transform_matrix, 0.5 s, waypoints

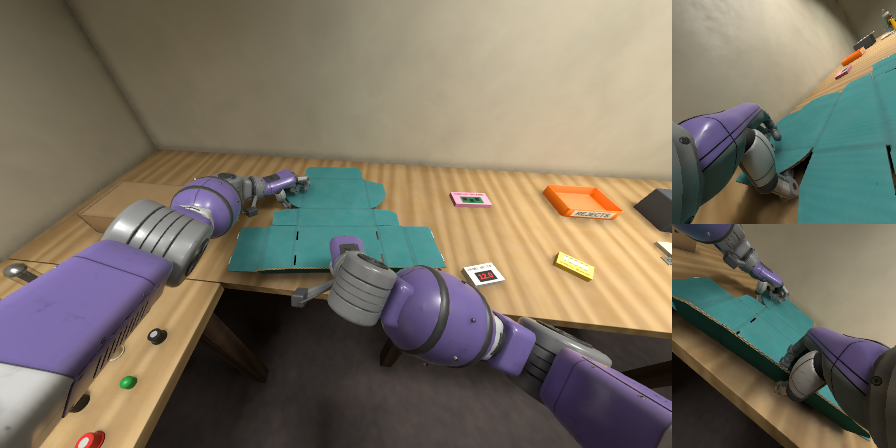R 434 -9 46, 17 1 -99, 98 6 17, 10, tips 14 34 124, 23 59 125, 6 59 125, -10 42 57. L 720 110 21, 32 -42 -85, -51 67 -53, 26, tips 16 -18 107, 16 -75 108, 6 -44 74, -10 -40 66. Base. Head 0 46. Camera 163 0 475, 69 0 -72, 0 -100 0
right matrix: -0.058 0.984 0.169 0.434 0.998 0.058 0.007 -0.009 -0.003 0.169 -0.986 0.046; gripper: 0.010; thumb: 0.014 0.034 0.124; index: 0.023 0.059 0.125; middle: 0.006 0.059 0.125; ring: -0.010 0.042 0.057
left matrix: -0.797 -0.512 0.322 0.720 -0.604 0.675 -0.424 0.110 0.000 -0.532 -0.847 0.021; gripper: 0.026; thumb: 0.016 -0.018 0.107; index: 0.016 -0.075 0.108; middle: 0.006 -0.044 0.074; ring: -0.010 -0.040 0.066
base: 0.000 0.000 0.000
head: -0.001 0.804

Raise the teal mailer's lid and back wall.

right matrix: -0.059 0.984 0.169 0.427 0.998 0.058 0.008 -0.010 -0.002 0.169 -0.986 0.067; gripper: 0.029; thumb: 0.015 0.024 0.124; index: 0.023 0.069 0.126; middle: 0.006 0.070 0.125; ring: -0.010 0.040 0.066
left matrix: -0.798 -0.510 0.321 0.720 -0.603 0.675 -0.425 0.110 0.000 -0.533 -0.846 0.020; thumb: 0.016 -0.018 0.106; index: 0.016 -0.075 0.107; middle: 0.006 -0.044 0.075; ring: -0.010 -0.040 0.067
head: 0.000 0.804
